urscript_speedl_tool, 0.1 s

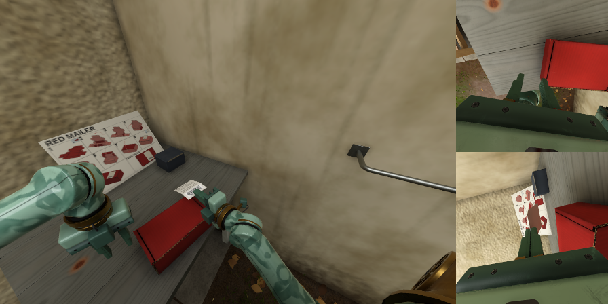R -103 404 352, -72 11 69, 8 99 -7, 0. L -273 405 185, 0 100 -1, 78 0 63, 34. Base. Head -26 34. Camera 557, 0 56 83, 100 0 0

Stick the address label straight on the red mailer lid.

speedl(in_tool([-0.152, 0.076, -0.061, 0.00, 0.00, 0.00]), a=5) # right
rq_move(255) # right
speedl(in_tool([0.154, 0.053, 0.004, 0.00, 0.00, -0.32]), a=5) # left
rq_move(177) # left
set_base([0.000, 0.000, 0.00])
set_head([0.00, 0.00])
